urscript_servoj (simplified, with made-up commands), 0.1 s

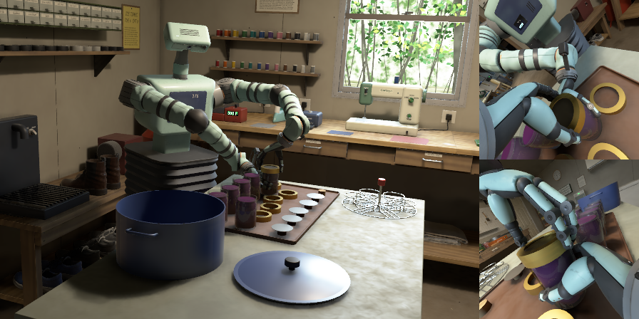R joints 92 -1 -114 76 56 -112 -114, 532 111 44, 79 50 -34, 54 -84 0, 56, tips 13 3 105, 20 70 105, 5 73 105. L joints 98 34 -101 53 -71 108 25, 524 107 105, 0 0 -100, 87 50 0, 67, tips 13 1 105, 20 -79 106, 5 -79 105. Torso joints 240. Base. Camera 1898 -1202 571, -75 63 -23, 63 77 5
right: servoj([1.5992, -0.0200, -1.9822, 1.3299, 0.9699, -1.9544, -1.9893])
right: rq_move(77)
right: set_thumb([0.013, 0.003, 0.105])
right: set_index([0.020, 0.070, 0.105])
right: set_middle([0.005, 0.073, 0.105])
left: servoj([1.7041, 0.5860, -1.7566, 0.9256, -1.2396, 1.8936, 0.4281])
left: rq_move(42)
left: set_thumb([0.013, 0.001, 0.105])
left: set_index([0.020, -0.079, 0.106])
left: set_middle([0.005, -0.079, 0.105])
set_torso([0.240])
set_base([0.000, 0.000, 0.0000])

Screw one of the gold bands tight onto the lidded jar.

right: servoj([1.5998, -0.0179, -1.9816, 1.3328, 0.9696, -1.9522, -1.9890])
right: rq_move(126)
right: set_thumb([0.015, 0.025, 0.104])
right: set_index([0.019, 0.057, 0.104])
right: set_middle([0.004, 0.058, 0.102])
left: servoj([1.7389, 0.4910, -1.8408, 0.8187, -1.3313, 2.0702, 0.1036])
left: rq_move(93)
left: set_thumb([0.014, -0.029, 0.103])
left: set_index([0.019, -0.065, 0.105])
left: set_middle([0.005, -0.065, 0.104])
set_base([0.000, 0.000, 0.0001])
